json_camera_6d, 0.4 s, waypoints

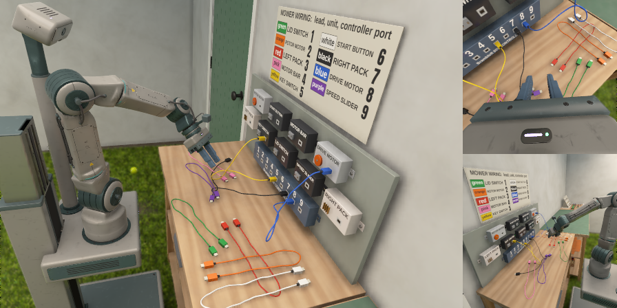R -62 27 1081, 57 81 17, -35 43 -83, 30. Base. Camera 1562, 7 -87 -48
{"arm": {"position": [-0.062, 0.027, 1.081], "rotation": [0.745, -0.413, -0.524, -0.351, 0.425, -0.834], "gripper": 0.030}, "base": [0.000, 0.000, 0.000]}

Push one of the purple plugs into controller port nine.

{"arm": {"position": [-0.101, 0.028, 1.137], "rotation": [0.508, -0.276, -0.816, -0.788, 0.235, -0.569], "gripper": 0.030}, "base": [0.000, 0.000, 0.000]}
